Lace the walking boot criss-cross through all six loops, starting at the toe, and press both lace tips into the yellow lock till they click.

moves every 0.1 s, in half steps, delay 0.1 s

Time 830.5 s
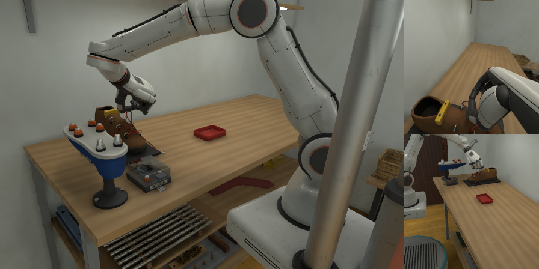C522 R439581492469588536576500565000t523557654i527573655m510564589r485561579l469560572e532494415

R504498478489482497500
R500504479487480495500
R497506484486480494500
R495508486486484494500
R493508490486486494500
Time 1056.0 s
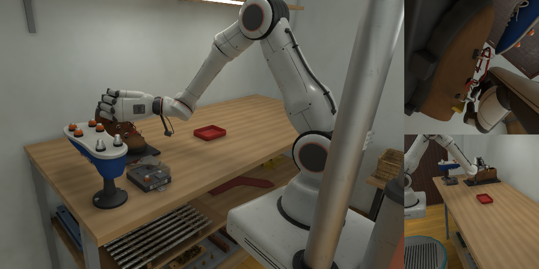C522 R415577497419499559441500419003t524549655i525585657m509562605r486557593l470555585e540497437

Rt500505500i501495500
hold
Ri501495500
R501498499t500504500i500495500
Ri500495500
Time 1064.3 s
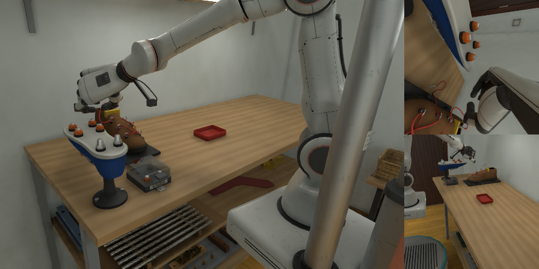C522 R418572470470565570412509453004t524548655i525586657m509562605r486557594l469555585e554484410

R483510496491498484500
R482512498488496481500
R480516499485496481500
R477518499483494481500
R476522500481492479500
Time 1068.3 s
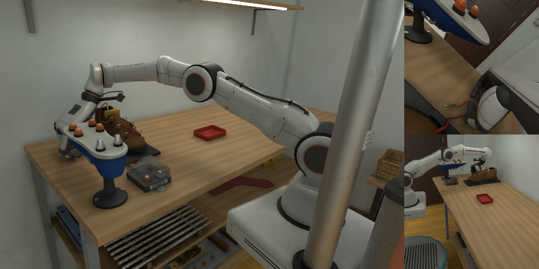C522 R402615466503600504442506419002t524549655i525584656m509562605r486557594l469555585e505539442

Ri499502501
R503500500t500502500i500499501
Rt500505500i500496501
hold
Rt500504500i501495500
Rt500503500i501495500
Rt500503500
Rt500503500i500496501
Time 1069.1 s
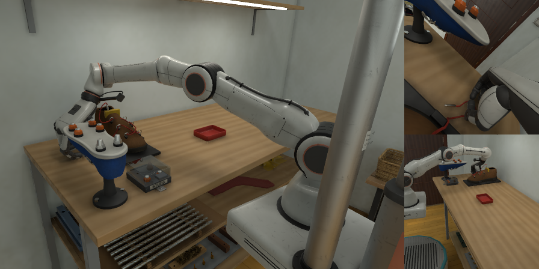C522 R402615466503600505442506419000t525556655i527577656m509561605r486557594l469555585e505539442

Rt500504500i500496500
Rt500504500i500496500
Rt500505499i501495499
Rt500501499i500499500
R503492500t500504497i500497498m500500499r500500499l501500499
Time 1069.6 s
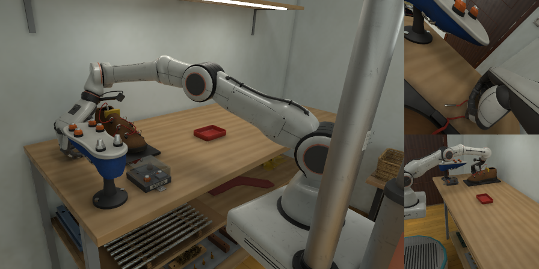C522 R402615466503600505442506419000t525558656i527575657m509561605r486557594l469555585e505539442

R504482499t501506496i501495497m500499495r500500496l501501496
R504472499
R503472500m500500495r500500496l501501496
R503482500t500506497m500500495r500500496l501501496
Rr500500496
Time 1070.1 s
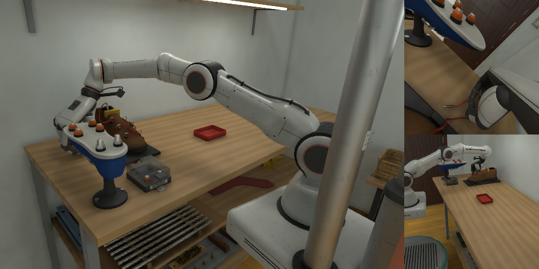C522 R402610466503600505442506419000t525558655i527574657m509561599r486557589l470557580e505537442

Rm500500496r500501496l500501497
Rm500500496r500501496l500501497
Rm500500496r500501496l500501497
Rm500501496r499501496l500501497
Rr499501497
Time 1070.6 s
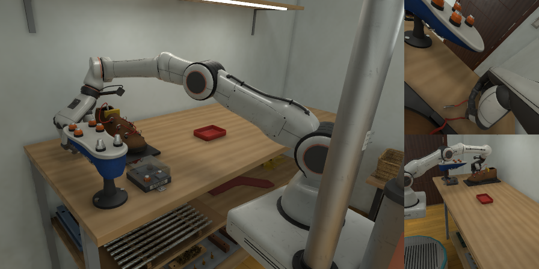C522 R402610466503600505442506419000t525558655i527574657m509561592r486558582l470558574e505537442

Rm500502498r499502498l500501498
Rm500502498
Rr500502499
Rr500502499
hold
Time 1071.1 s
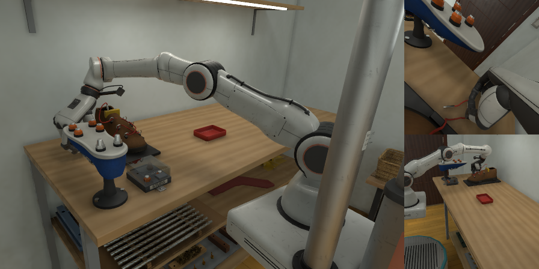C522 R402610466503600505442506419000t525558655i527574657m509564589r486560580l469560572e505537442

hold
R501494499499502501500
R500486497499508501500
R499476496499518501500
R496466493500528503500
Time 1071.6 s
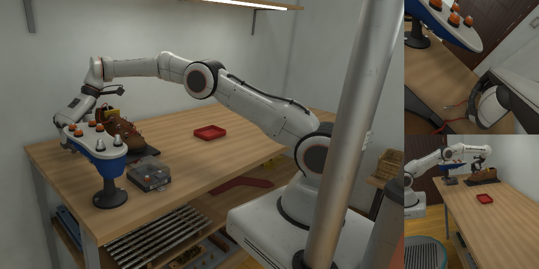C522 R402608466503600504438505421000t525558655i527574657m509564589r486561579l469560572e507533441

R495460491500534503500
R493456490500536503500
R491460490500538503500
R488466489500538503500
R486476488500538503500
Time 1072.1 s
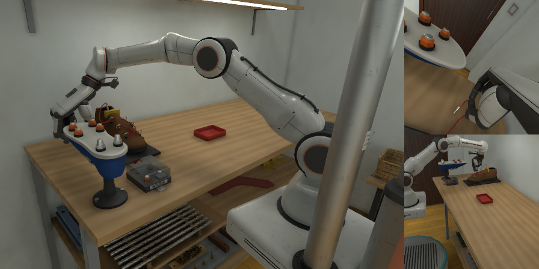C522 R399599463503600502416504446000t525558655i527574657m509564589r486561579l469560572e513518435

R485484487501536501500
R485486487501538501500
R485488487501538501500
R486492491501532501500
R487500498501528501500
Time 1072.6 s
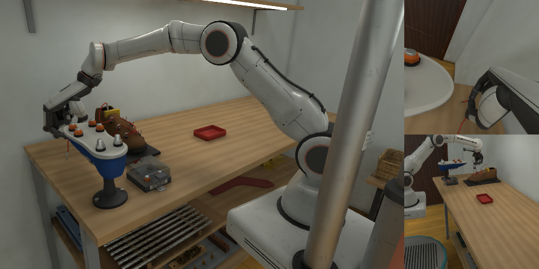C522 R394595460504600500402503478000t525558655i527574657m509564589r486561579l469560572e517511429

R491510508501520501500
R496522517501512501500
R499530525501506501500
R501530528501504501500
R500528530
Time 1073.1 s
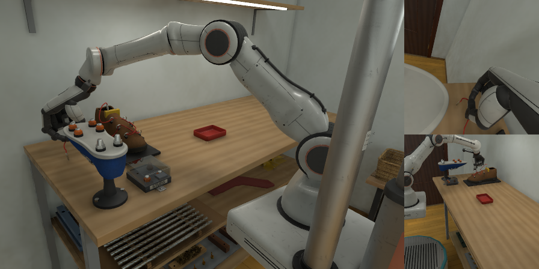C522 R392601464503600500400503492000t525558655i527574657m509564589r486561579l469560572e515513430

R501530531
R501528534
R501524534
R498520531
R500518530
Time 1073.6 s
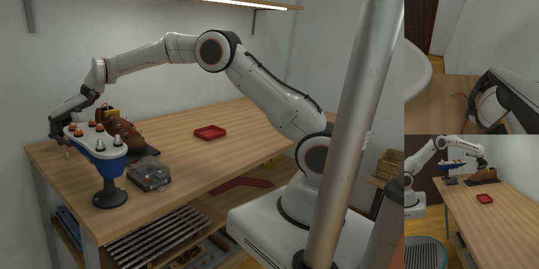C522 R392609473503600500400503493000t525558655i527574657m509564589r486561579l469560572e512519435

R501514528
R501510528
R500506521
R502504514
R501500507501502501500
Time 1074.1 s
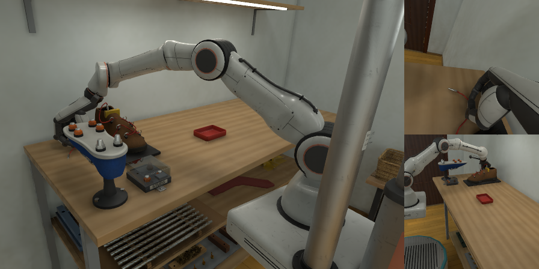C522 R391613480503600500400503493000t525558655i527574657m509564589r486561579l469560572e511524438

R503498503
hold
hold
hold
hold
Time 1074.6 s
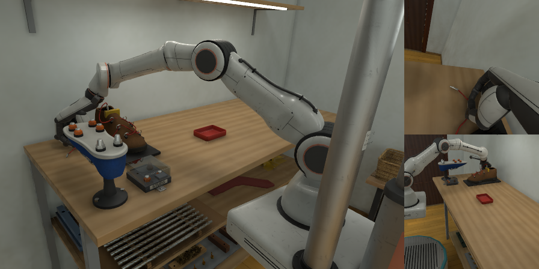C522 R391613481503600501400503494000t525558655i527574657m509564589r486561579l469560572e511523438

hold
hold
hold
hold
hold
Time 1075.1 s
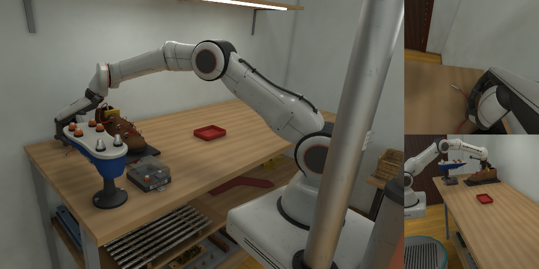C522 R391613481503600501400503494000t525558655i527574657m509564589r486561579l469560572e511523438

hold
hold
hold
hold
R503502500
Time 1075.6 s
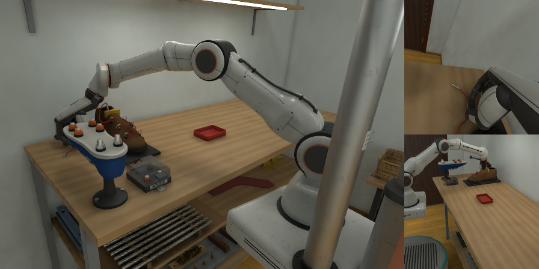C522 R391613481503600501400503494000t525558655i527574657m509564589r486561579l469560572e511523438

R503506500m500500501
Rt500502498i500499499m500499504r500499502l501499502
R501500499t500495499i499506499m500497510r500497509l502497508
Rt500491499i499510500m500499509r500499509l501498508
Rt500491500i499509500m500500506r500499506l500499505
